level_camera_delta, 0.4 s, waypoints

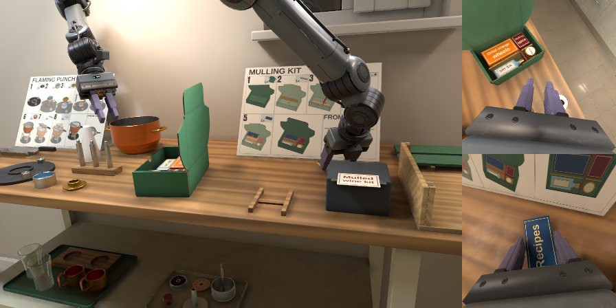R 258 304 845, -8 79 61, 99 0 13, 58. L -337 156 896, 36 79 -49, -80 0 -60, 25. Base. Camera 336, -2 30 95, 100 6 0

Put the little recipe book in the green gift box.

R501496499500500500494 L500500500 B500500500
